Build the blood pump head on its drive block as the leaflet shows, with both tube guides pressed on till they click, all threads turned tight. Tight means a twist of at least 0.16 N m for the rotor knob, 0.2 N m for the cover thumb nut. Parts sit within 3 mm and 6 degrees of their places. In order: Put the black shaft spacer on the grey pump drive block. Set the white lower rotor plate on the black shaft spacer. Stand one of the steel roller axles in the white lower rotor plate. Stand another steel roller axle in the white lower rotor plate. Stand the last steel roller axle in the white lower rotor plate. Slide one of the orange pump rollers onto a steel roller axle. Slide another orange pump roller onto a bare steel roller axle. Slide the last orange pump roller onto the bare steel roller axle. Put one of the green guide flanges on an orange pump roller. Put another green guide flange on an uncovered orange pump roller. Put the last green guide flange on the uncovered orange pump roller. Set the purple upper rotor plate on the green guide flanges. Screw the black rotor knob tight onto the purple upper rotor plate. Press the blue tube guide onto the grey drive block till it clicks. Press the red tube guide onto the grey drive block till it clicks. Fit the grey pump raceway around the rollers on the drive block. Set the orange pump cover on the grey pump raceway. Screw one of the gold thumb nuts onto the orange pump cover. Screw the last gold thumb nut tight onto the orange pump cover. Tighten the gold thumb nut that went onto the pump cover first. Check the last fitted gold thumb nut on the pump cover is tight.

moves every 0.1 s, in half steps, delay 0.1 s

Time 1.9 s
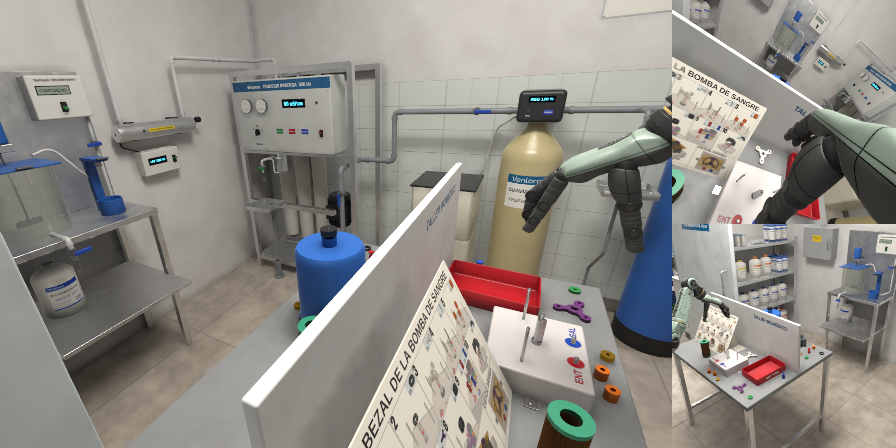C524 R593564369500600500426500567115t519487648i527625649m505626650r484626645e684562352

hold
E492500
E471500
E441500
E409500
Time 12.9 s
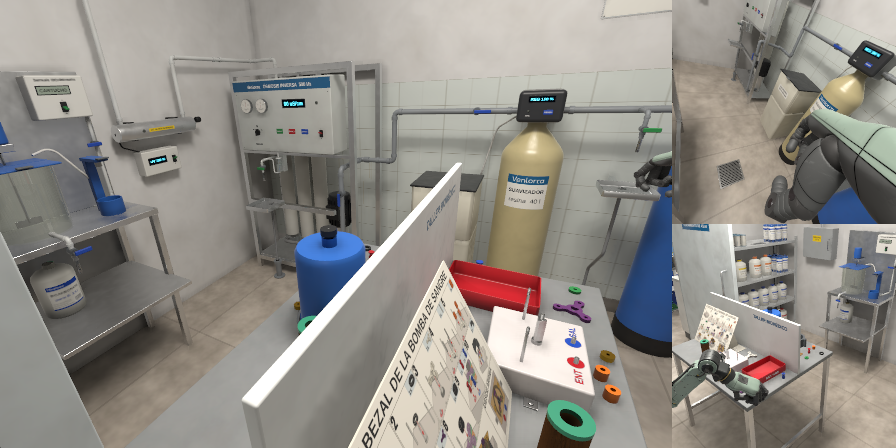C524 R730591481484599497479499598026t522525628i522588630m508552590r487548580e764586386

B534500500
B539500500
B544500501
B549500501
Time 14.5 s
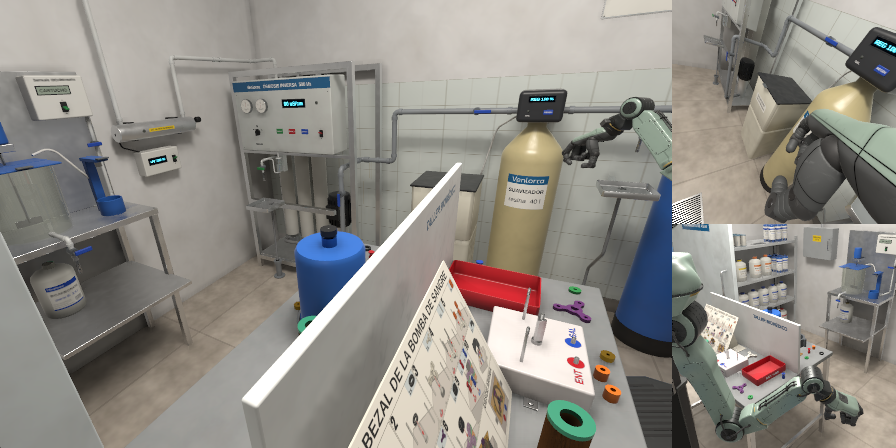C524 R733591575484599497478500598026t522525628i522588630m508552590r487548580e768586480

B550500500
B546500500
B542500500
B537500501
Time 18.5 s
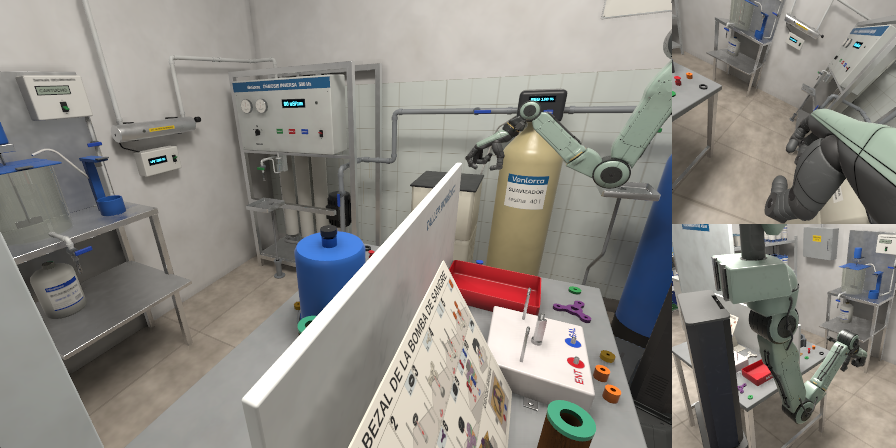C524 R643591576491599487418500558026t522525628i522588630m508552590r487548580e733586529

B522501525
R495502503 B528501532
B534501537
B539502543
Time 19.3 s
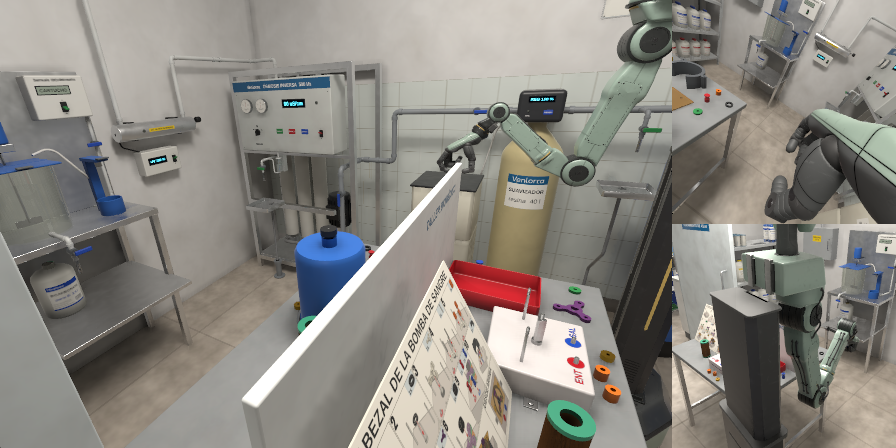C524 R609590564494599485407499537026t522525628i522588630m508552590r487548580e706586540

B557503562
B557503565
B557504566
B556504565
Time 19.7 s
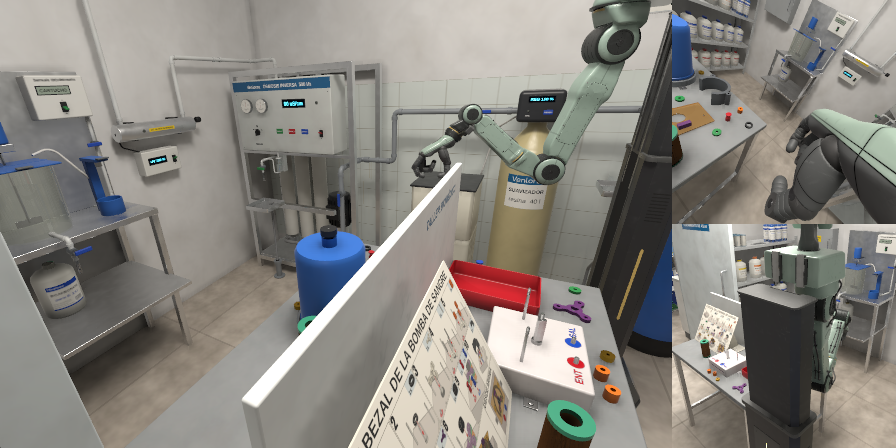C524 R580591550497599484402500519026t522525628i522588630m508552590r487548580e680585545

B554503561
B552503558
B549503557
B545503555
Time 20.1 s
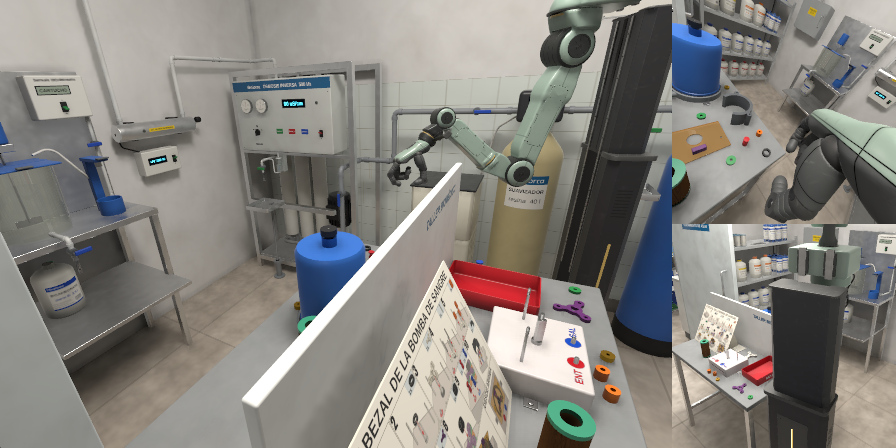C524 R555591530500599484400500499026t522525628i522588630m508552590r487548580e656586545

B540503547
B535502539
B531502532
R499502489 B525501526
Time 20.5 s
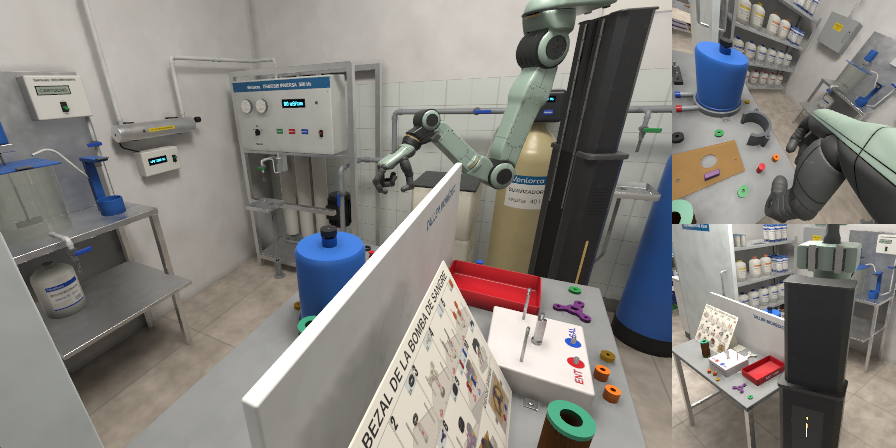C524 R542591512502599484401500484026t522525628i522588630m508552590r487548580e638586541

B518501519
B511501512
R505496510
hold
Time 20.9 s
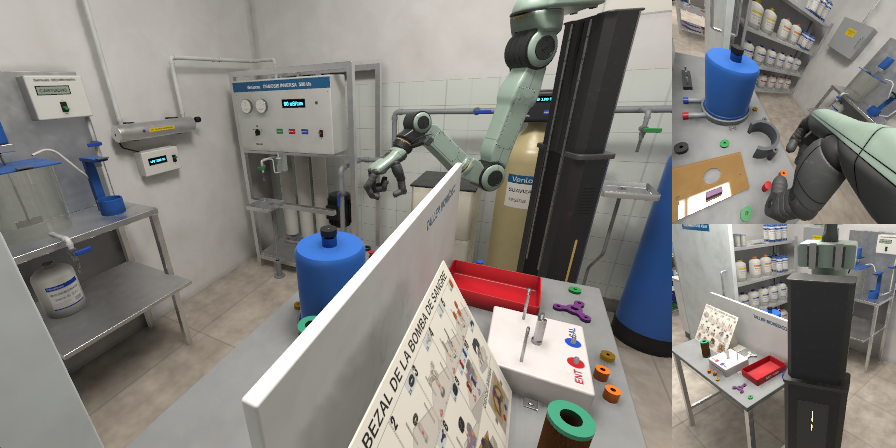C524 R535591502504599485403500477026t522525628i522588630m508552590r487548580e629586539

hold
hold
hold
hold
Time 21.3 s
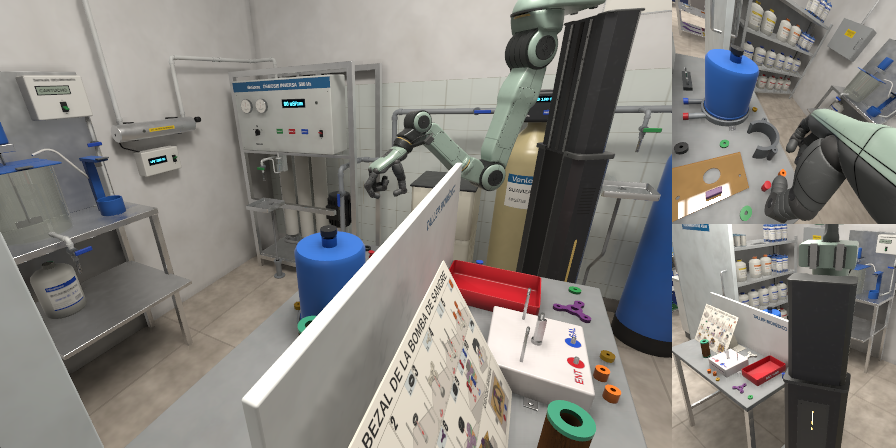C524 R535591502503599485403500477026t522525628i522588630m508552590r487548580e630586539

hold
hold
hold
R500500500
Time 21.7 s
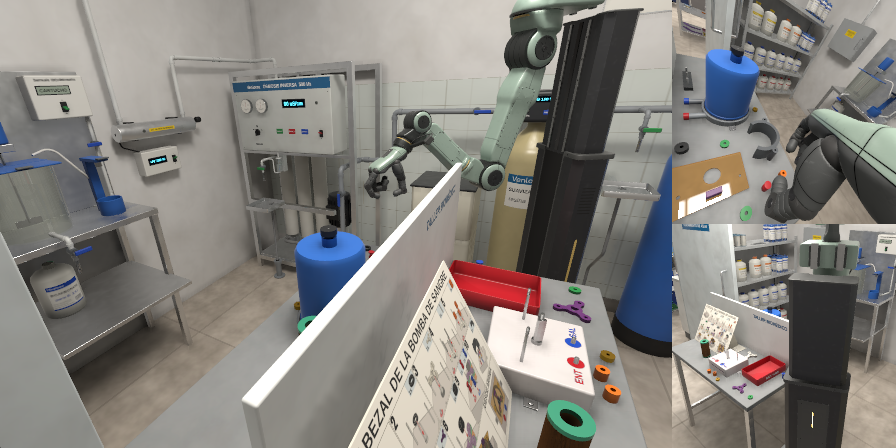C524 R535591502503599484403500477026t522525628i522588630m508552590r487548580e630586539

R499502502 B500500500
R494510511
R487520523500502500500
R481532534500504500500
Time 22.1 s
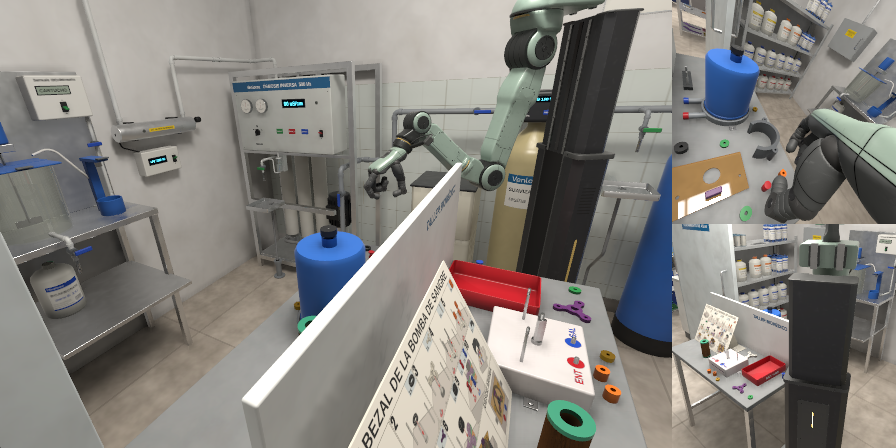C524 R535592503503599484403500477026t522525628i522588630m508552590r487548580e630586539

R476542542500504500500
R471548551500504500500
R469554557500506500500
R467556560502506501500
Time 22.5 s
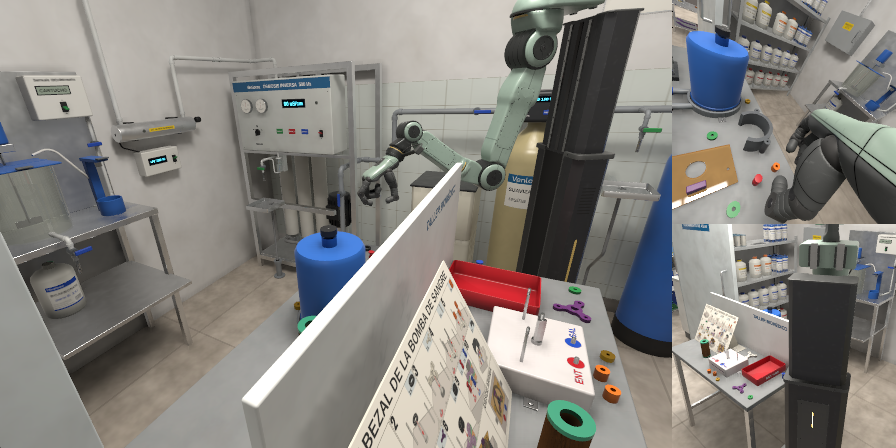C524 R530601512504599484402500480026t522525628i522588630m508552590r487548580e631586542

R466554558501506503500
R471550551501506503500
R478546543
R486540527500502500500
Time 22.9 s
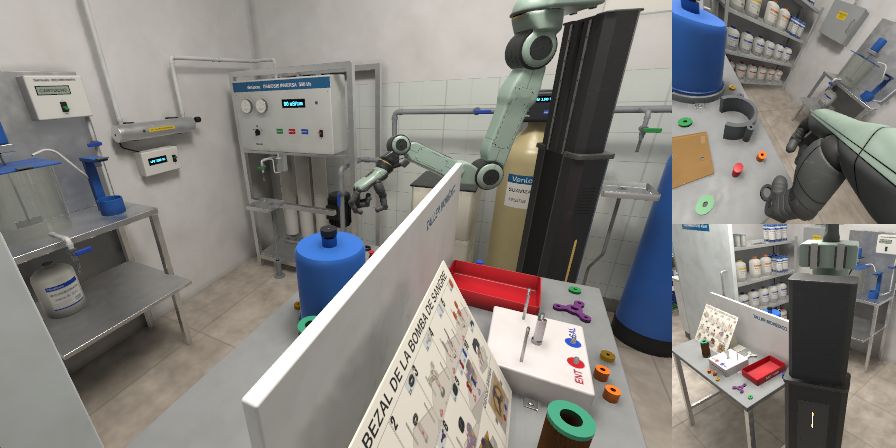C524 R522613525503599484401500484026t522525628i522588630m508552590r487548580e631586544

R494534511
R499522504501502503500
R500508500
hold
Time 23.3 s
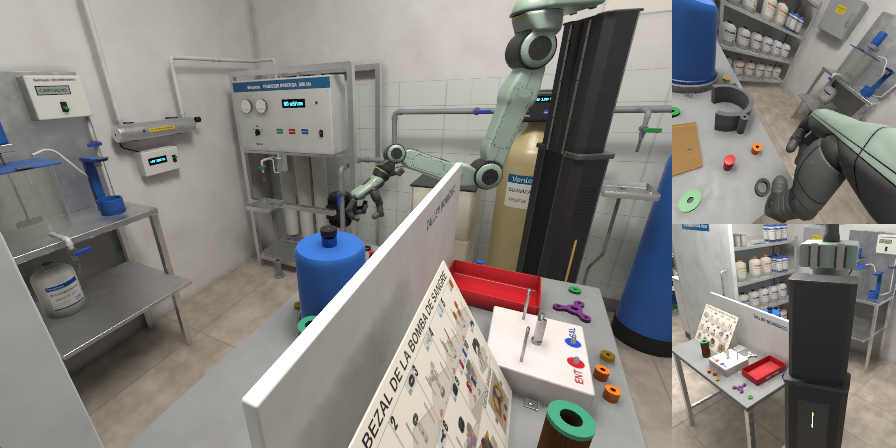C524 R520621529503599484401500485026t522525628i522588630m508552590r487548580e631586545

hold
hold
R500508500e500508500
R500524500e500524500
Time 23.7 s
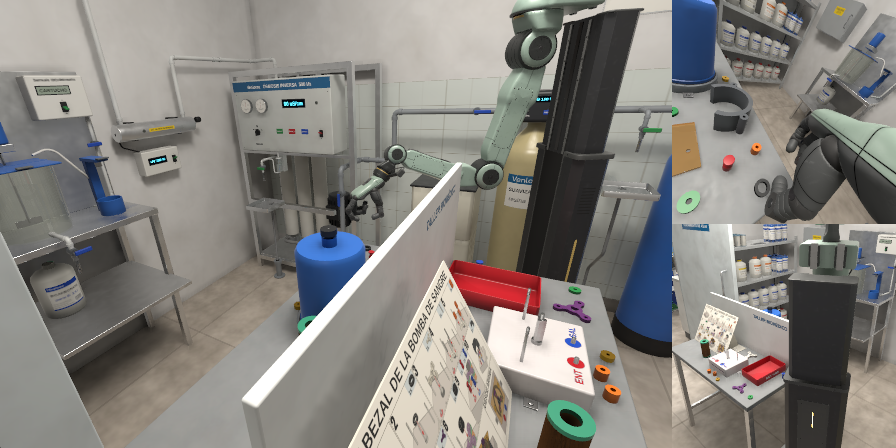C524 R520621529502599484401500485026t522525628i522588630m508552590r487548580e632586545

R502536501e500536500
R500534500e500538500
R500524500e498526499
hold
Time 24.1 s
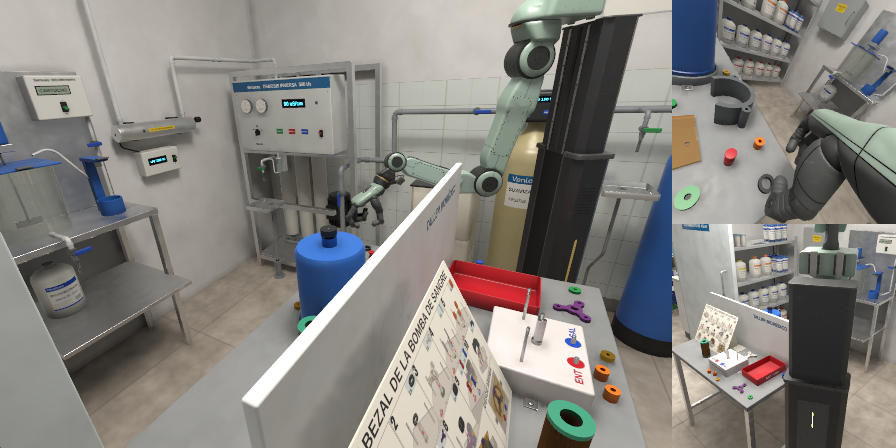C524 R520628529502599484401500485026t522525628i522588630m508552590r487548580e632593545

hold
hold
hold
R500522500
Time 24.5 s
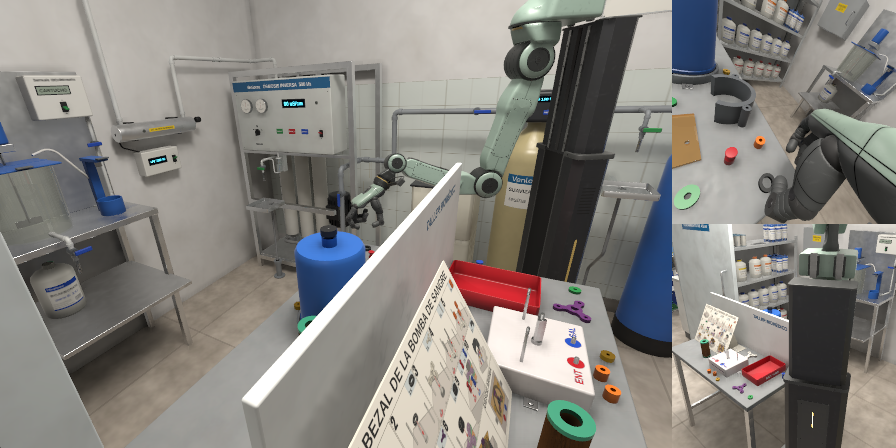C524 R520629529502599484401500485026t522525628i522588630m508552590r487548580e632594545

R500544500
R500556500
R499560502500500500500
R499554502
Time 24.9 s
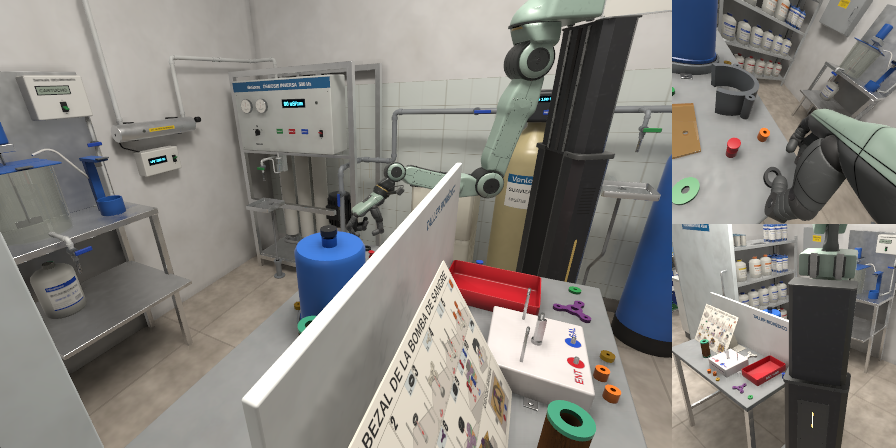C524 R520639529502599484401500485026t522525628i522588630m508552590r487548580e633594545

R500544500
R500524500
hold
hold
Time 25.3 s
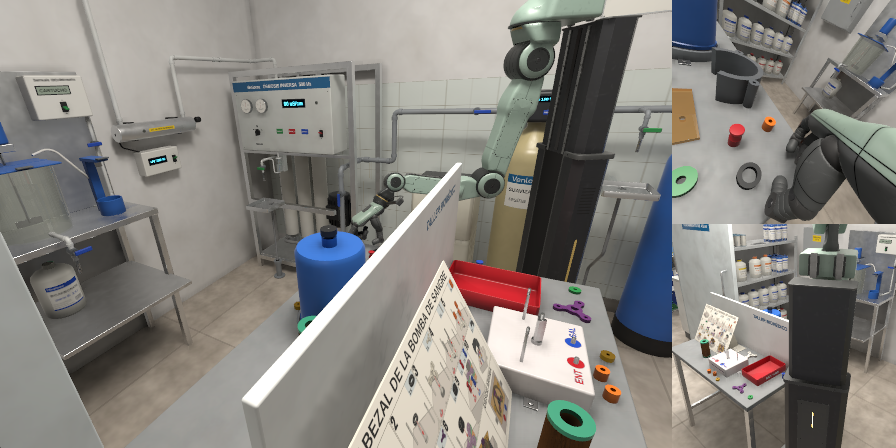C524 R520646529502599484401500485026t522525628i522588630m508552590r487548580e634595545

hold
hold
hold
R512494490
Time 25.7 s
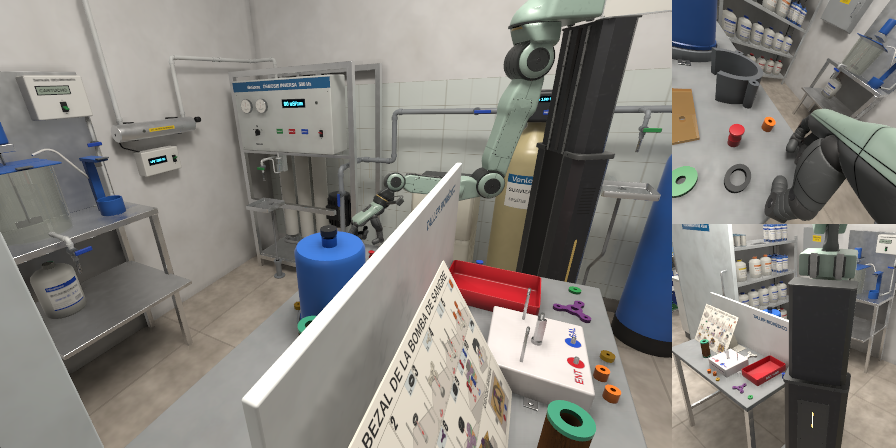C524 R520646529502599484401500485026t522525628i522588630m508552590r487548580e634595545

R525488477
R539492463
R546498455
R539506463
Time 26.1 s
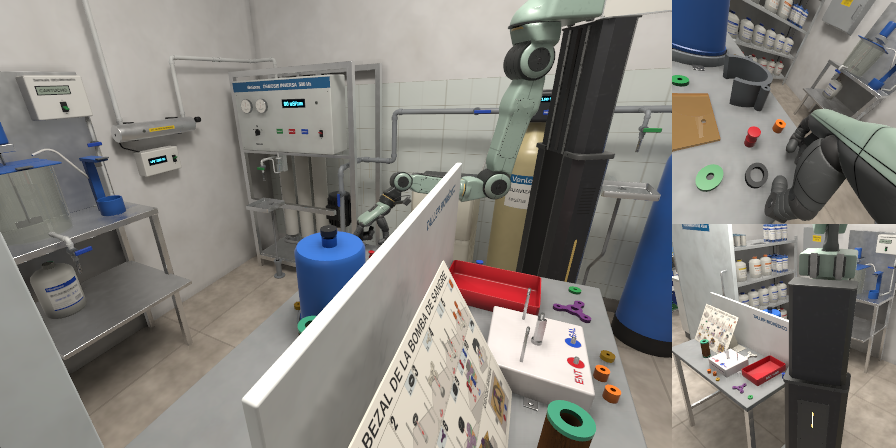C524 R527645523502599485401500486026t522525628i522588630m508552590r487548580e639596544

R526510475
R513510488
hold
hold
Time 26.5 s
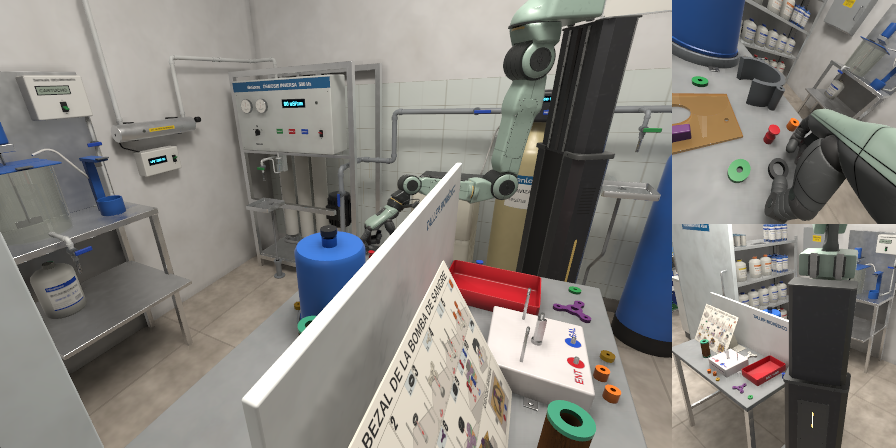C524 R532646518502599485401500485026t522525628i522588630m508552590r487548580e645596544

hold
R501508498
R503518499
R503524497
R503522497
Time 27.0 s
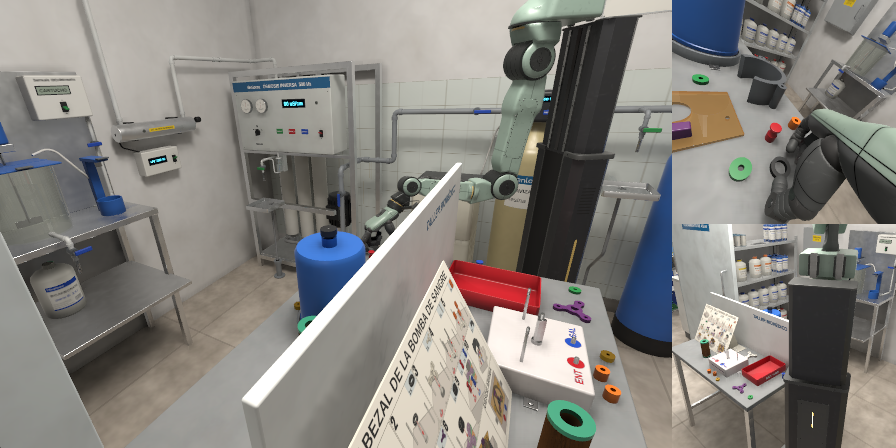C524 R532648518502599484401500485026t522525628i522588630m508552590r487548580e645596544

hold
hold
Rt499499501
Ri499500501
Rt500501501i500499501
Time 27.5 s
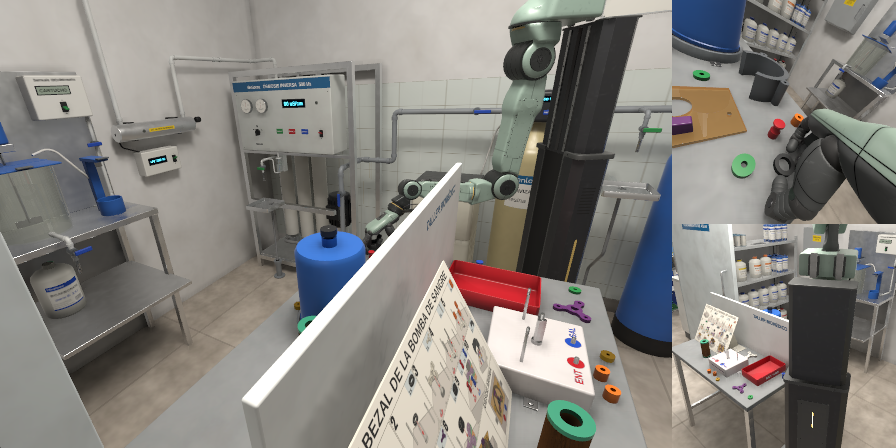C524 R532650518502599484401500485026t522525628i522588630m508552590r487548580e646596544

Rt500504501i500496501
hold
Rt500504500i501495500
Rt500503500i501495500
Rt500503500i501495500
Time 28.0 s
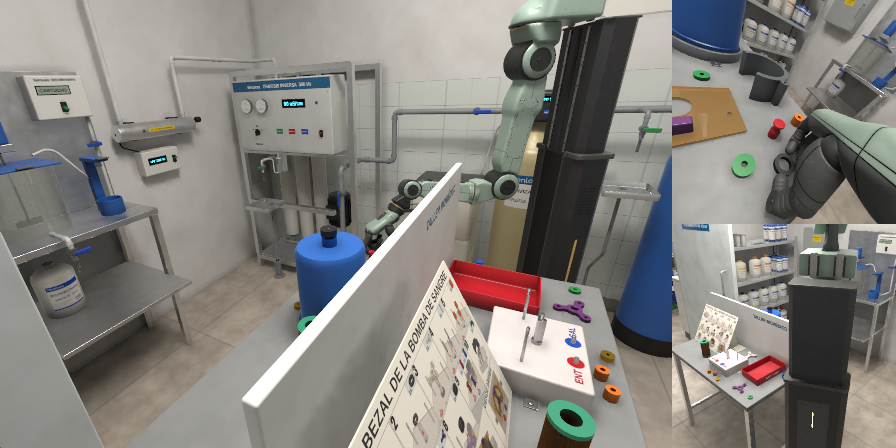C524 R532650518502599484401500485020t522528628i523583630m508552590r487548580e646596544

R500506500i500496500
Rt500503501i500496501
Rt500500501i500500501
Rt500501500i500499500m500500499r500500499
Rt500502499i500498498m500499496r500500496
hold
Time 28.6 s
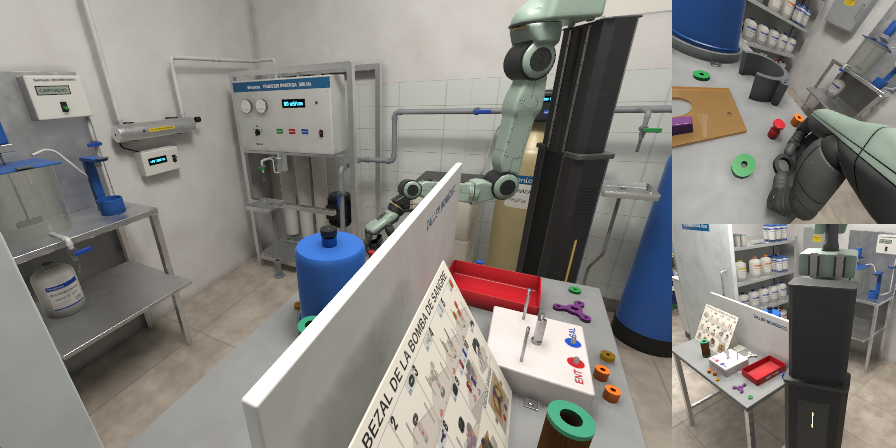C524 R532650518502599484401500485016t523531628i523579630m508552589r487548580e646596544

Rt500503500i501496499m500500496r500500496
Rm500500496r500500497
Rm500500496r500500497
R500504500m500500496r500500497
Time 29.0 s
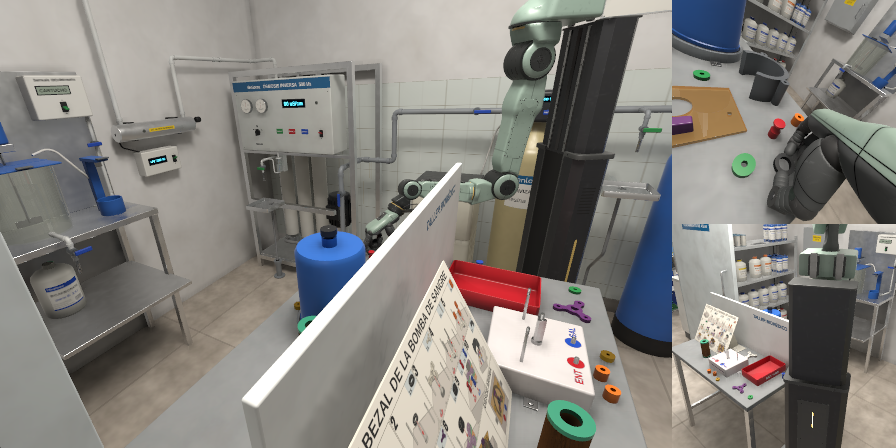C524 R532650518502599484401500485014t523532628i524579630m508552584r487548575e646596544

R500492500i500496499m500500497r500501497
R501474498
R501450492m500501498r500501498
R506432483497498501500i501496499r499501498
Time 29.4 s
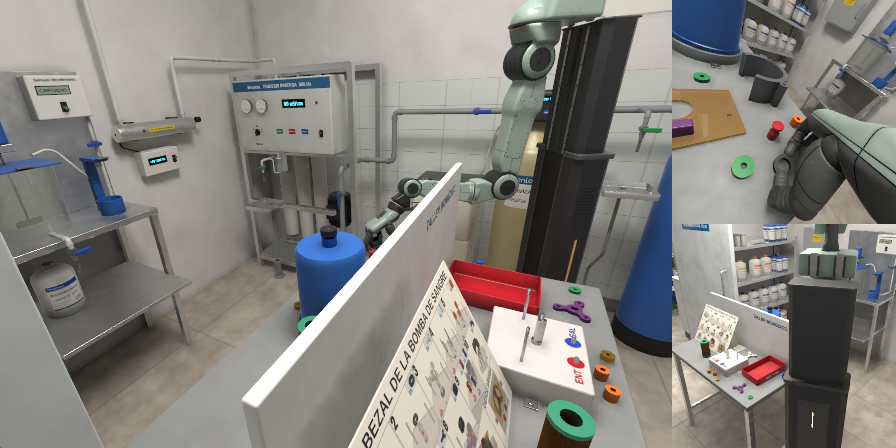C524 R532648518502599484401500485014t523532629i523578630m508552580r487549571e646596544

R512420474497498503500r499501500
R519412466497498503500t499502498m500501500
R525408462495496502500t499503498
R526408463493496502500r500500499
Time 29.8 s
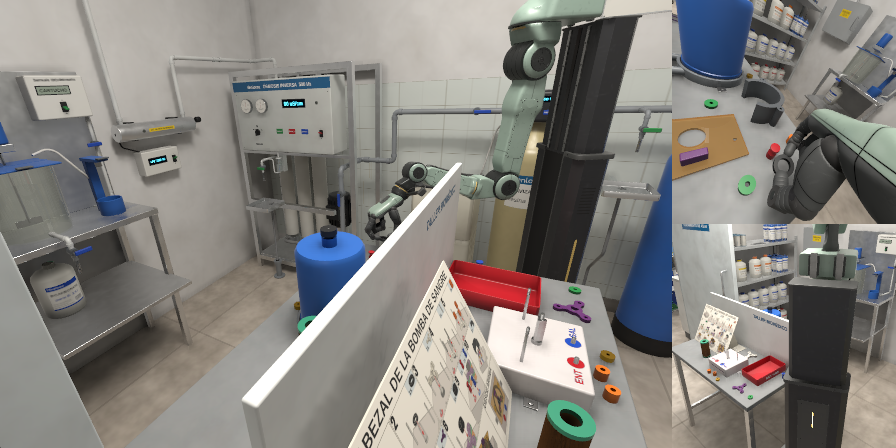C524 R535631512500598483401497484014t523532629i524578630m508553579r486550570e647596543

R529408462495496502500
R531408462496496501500m500500499
R531408462496496501500
R532408460495496502500
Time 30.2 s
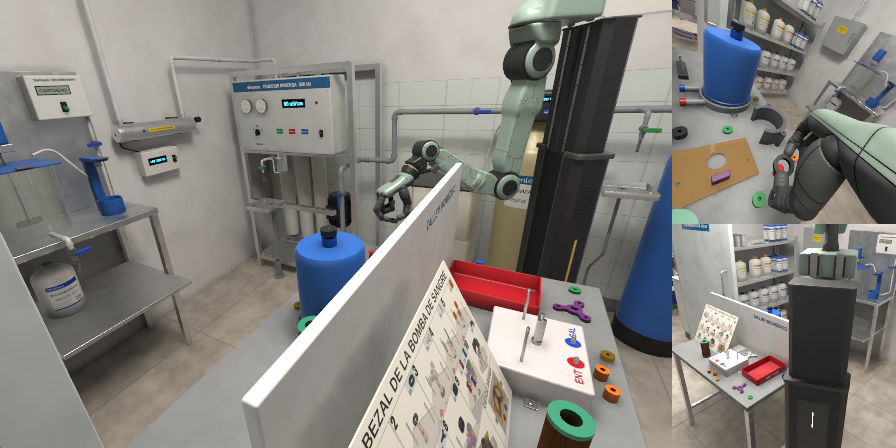C524 R541610504498598479402494482014t522533629i524578631m508554579r486550569e646596543

R530408460495496502500
R524408458495498502500
R519408454493498502500
R519410449493496502500
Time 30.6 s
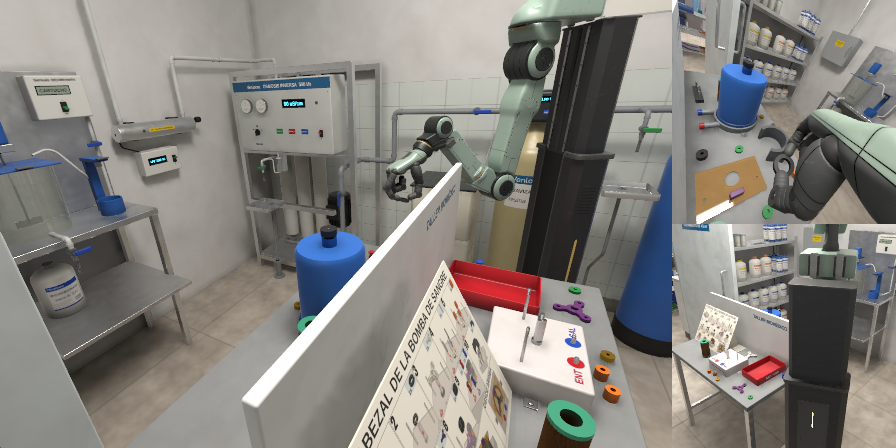C524 R548589495496597476402491481014t522533629i524578631m508553578r486550569e639595539

R517414442492496504500
R516420438492496505500
R520430428489494507500
R524440422486492508500
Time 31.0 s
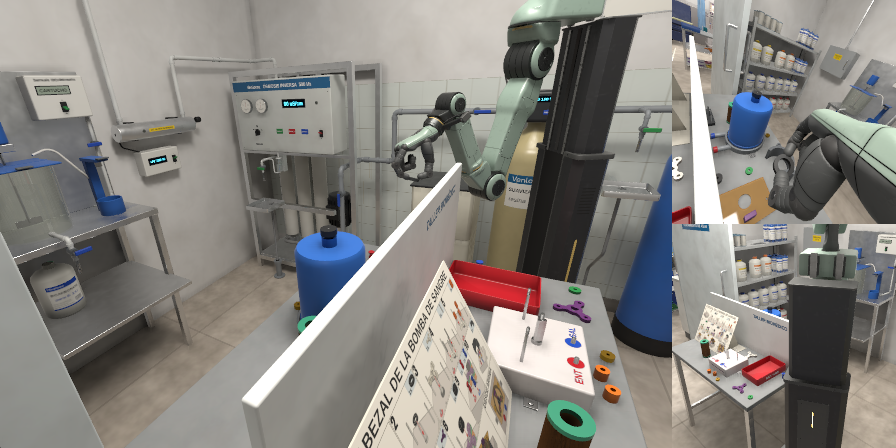C524 R552570482493595470403486479014t522533629i524578631m508553578r486550569e627592531

R533454416484490509500
R538470414484488509500
R545486412486484508500
R549502412492484505500
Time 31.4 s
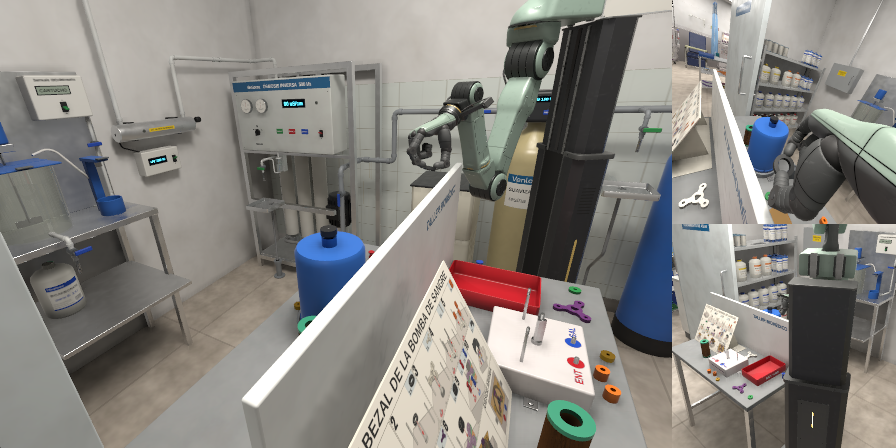C524 R559559463489591460406477474014t522533629i524578631m508553578r486550569e626590523

R551516412497484503500
R551526412503484499500
R550536416510484497500
R547542417514484497500
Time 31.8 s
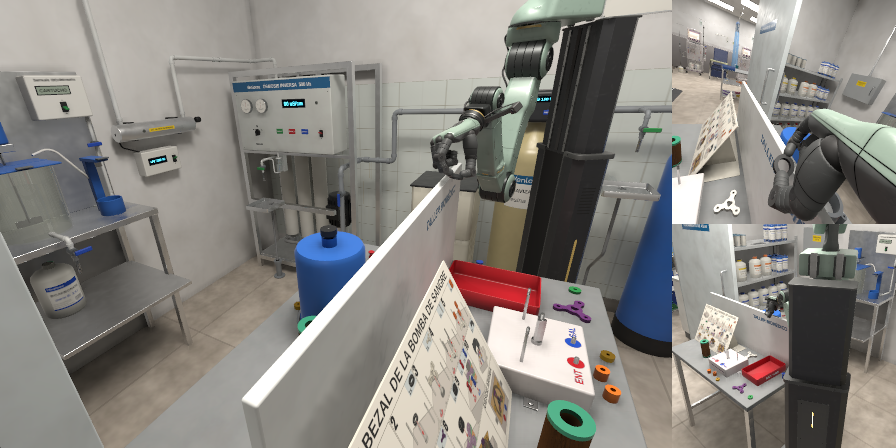C524 R570562443492590457410475463014t522533629i524578631m508553578r486550569e632591519

R545546418517482495500
R541550417518482496500
R535554417518482498500
R530556417515480499500
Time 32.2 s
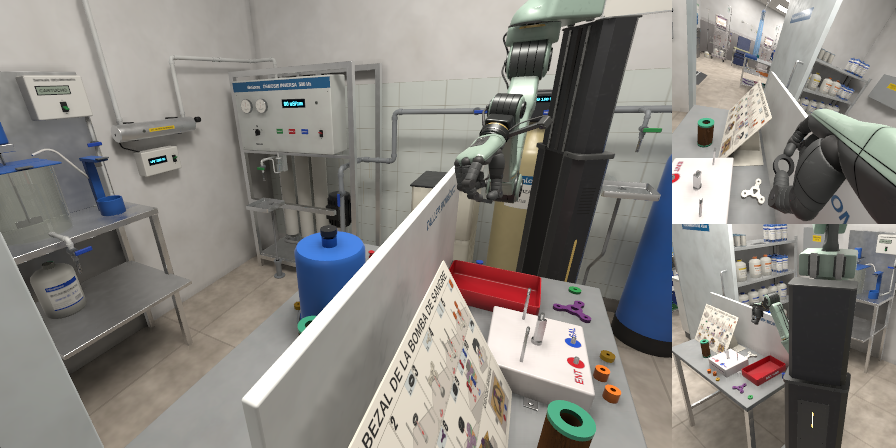C524 R581573425500595469416483449014t522533629i524578631m508553578r486550569e634589511

R528558419513480498500
R525560420511480498500
R524564422510480497500
R523568425508480496500
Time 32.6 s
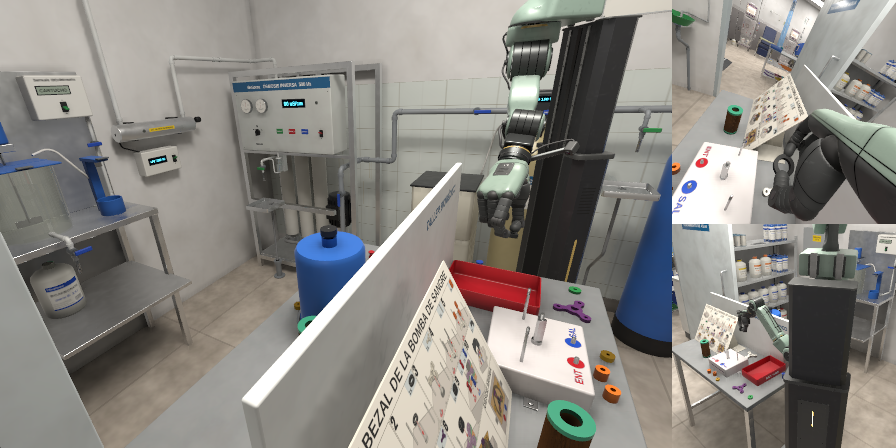C524 R588586406505598481424491435014t522533629i524578631m508553578r486550569e634585502

R522572427506480496500
R522574434506482496500t501503498r500501500
R523570444504484495500
R520564458501486496500
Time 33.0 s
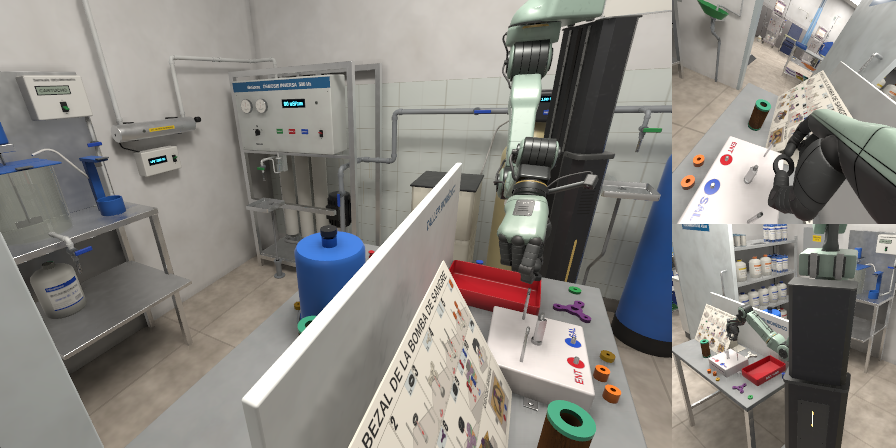C524 R593602391511599489435499424014t522533629i524578631m508553578r486550569e634582495

R512556474501492498500
R503544491
R501524498498500499500
Rt500502499i500496499
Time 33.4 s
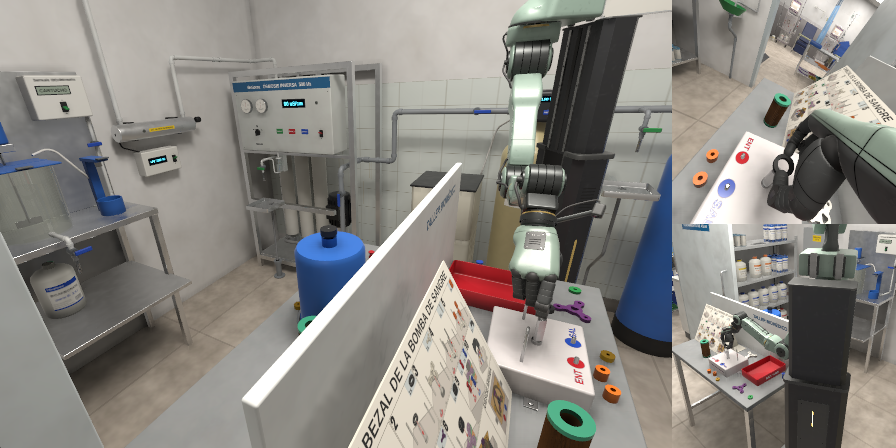C524 R597614384513599492440501420014t523533629i524578631m508553578r486551569e634580493

Rt500501499i500497499m500500501r500499501
Rm500499503r500499502
Rr500499503
R497500501504500495500m500500503
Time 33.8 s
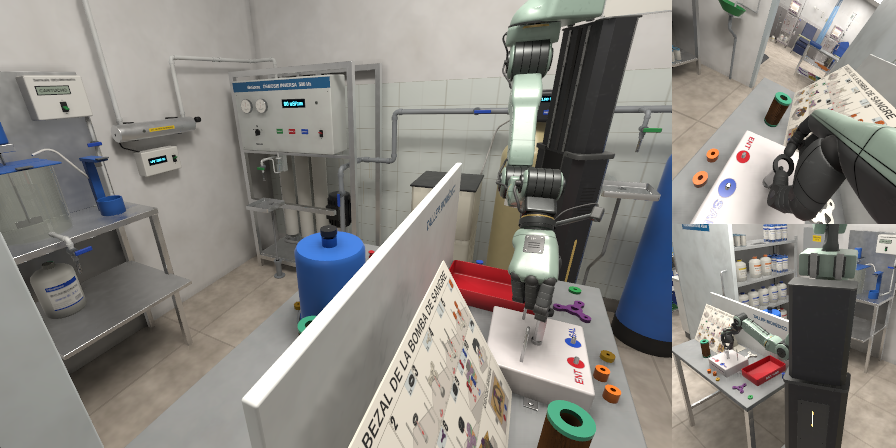C524 R597615384513599491440501420014t523533629i523578631m508553579r486550570e634581493

R497498501510500489500
R498498499511500487500
R498498499510500489500
R497500501507500494500
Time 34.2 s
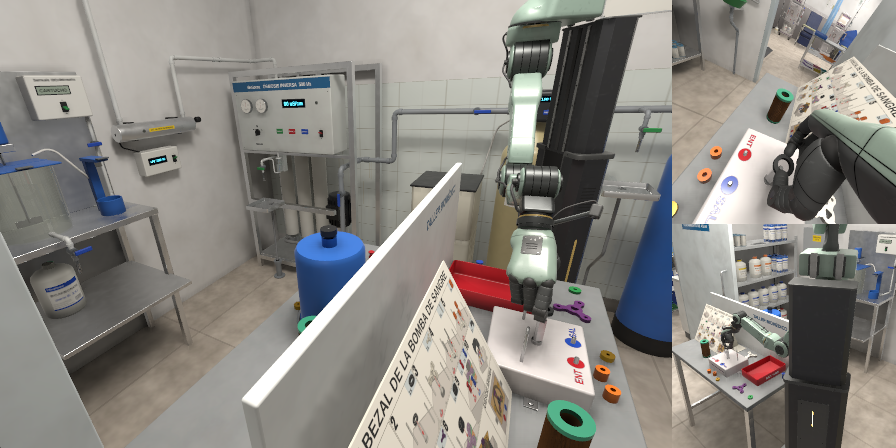C524 R597615384520598497441510420014t523533629i523578631m508553582r486550572e632578490

hold
R500504500
R500508500
R500514500
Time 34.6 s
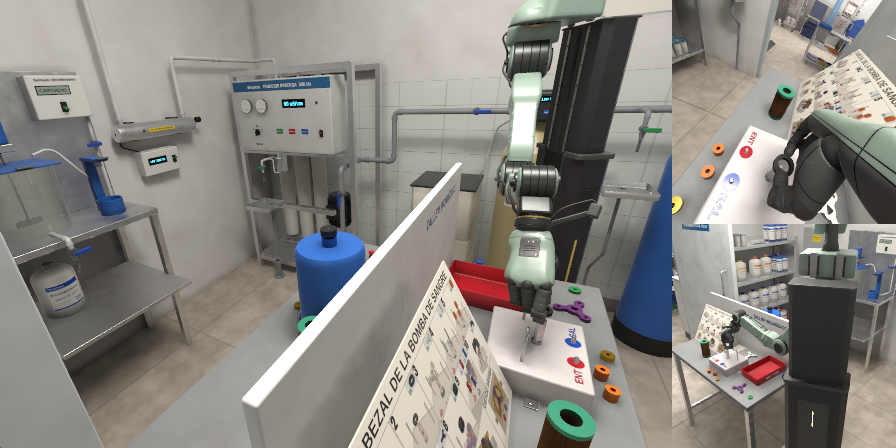C524 R597616385522597500441513420014t523533629i523578631m508553582r486550572e631577489

R500516500
R500512500
R500506500
R502506501
